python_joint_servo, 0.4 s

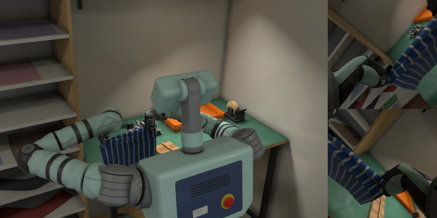R joints 71 36 -37 125 97 -153 131, 496 -79 254, 18 -1 -98, 98 0 18, 0, tips 14 38 102, 18 49 105, 4 50 104. L joints 83 59 -53 130 89 -118 120, 496 123 254, 17 0 -99, -99 1 -17, 0, tips 14 -35 103, 18 -46 105, 3 -43 104. Torso joints 196. Base. Camera -705 539 1013, 78 -44 -44, -48 -87 2
right.servo_j([1.239, 0.623, -0.639, 2.186, 1.684, -2.668, 2.286])
right.gripper.move(0.000)
right.move_thumb(0.014, 0.038, 0.102)
right.move_index(0.018, 0.049, 0.105)
right.move_middle(0.004, 0.050, 0.104)
left.servo_j([1.447, 1.033, -0.927, 2.263, 1.557, -2.059, 2.101])
left.gripper.move(0.000)
left.move_thumb(0.014, -0.035, 0.103)
left.move_index(0.018, -0.046, 0.105)
left.move_middle(0.003, -0.043, 0.104)
torso.move(0.196)
base.move(0.000, 0.000, 0.000)

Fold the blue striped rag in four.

right.servo_j([1.238, 0.623, -0.638, 2.185, 1.684, -2.667, 2.285])
right.move_thumb(0.015, 0.046, 0.098)
right.move_index(0.017, 0.041, 0.102)
right.move_middle(0.004, 0.047, 0.103)
left.servo_j([1.446, 1.032, -0.927, 2.261, 1.556, -2.058, 2.100])
left.move_thumb(0.014, -0.046, 0.098)
left.move_index(0.017, -0.035, 0.101)
left.move_middle(0.004, -0.041, 0.103)
